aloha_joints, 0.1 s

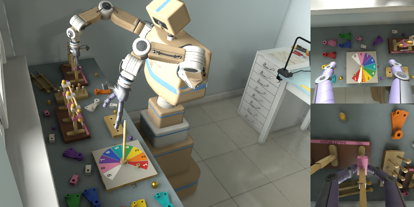R joints 123 35 -132 76 -70 29 38, 477 -378 128, 2 3 -100, 1 100 3, 17, tips 0 -17 144, 0 16 145. L joints 151 37 -134 86 -71 29 -137, 497 377 313, 37 0 -93, 0 -100 0, 126, tips 0 75 146, 0 -74 147. Torso joints 378. Base. Camera 789 1264 1051, -40 -71 -58, -90 43 9
[2.634, 0.648, -2.334, 1.501, -1.244, 0.500, -2.392, 1.00, 0.000, 0.075, 0.146, 0.000, -0.074, 0.147, 2.144, 0.602, -2.305, 1.319, -1.222, 0.513, 0.669, 0.13, 0.000, -0.017, 0.144, 0.000, 0.016, 0.145, 0.378, 0.000, 0.000, 0.000]

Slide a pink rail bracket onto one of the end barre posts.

[2.634, 0.647, -2.334, 1.500, -1.245, 0.501, -2.392, 1.00, 0.000, 0.075, 0.146, 0.000, -0.074, 0.147, 2.145, 0.605, -2.305, 1.320, -1.224, 0.514, 0.665, 0.02, 0.000, -0.013, 0.143, 0.000, 0.010, 0.142, 0.378, 0.000, 0.000, 0.000]
